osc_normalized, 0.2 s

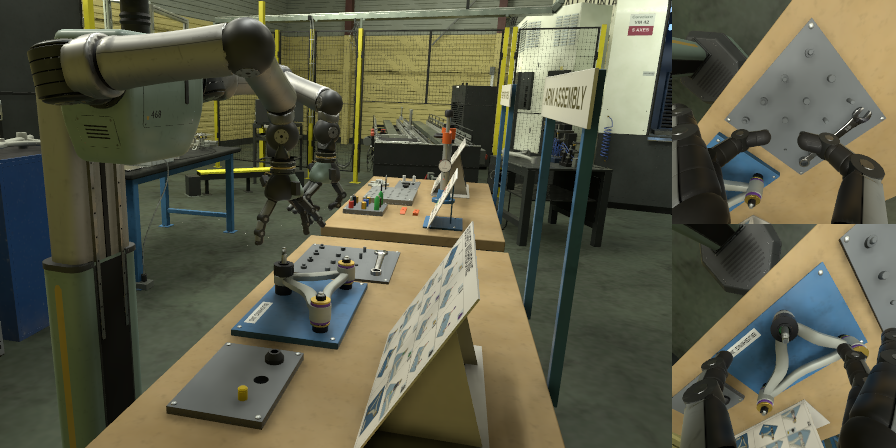R 378 87 160, 2 0 -100, 51 86 1, 123, tips 0 -71 145, 23 102 129, 0 70 147, -23 103 129. L 372 414 148, -1 0 -100, 72 70 -1, 27, tips 0 23 129, 23 -101 131, 0 -21 130, -23 -102 129. Base. Camera 857 -1073 499, -28 93 -24, 96 29 3

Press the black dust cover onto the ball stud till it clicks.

[0.030, -0.087, 0.061, -0.002, 0.001, 0.091, -0.67, 0.000, 0.042, 0.001, 0.000, 0.000, 0.000, 0.000, -0.044, 0.002, 0.000, 0.000, 0.000, 0.000, 0.000, 0.000, 0.000, 0.000, 0.000, 0.58, 0.000, 0.000, 0.000, 0.000, 0.000, 0.000, 0.000, 0.000, 0.000, 0.000, 0.000, 0.000, 0.000, 0.000, 0.000]
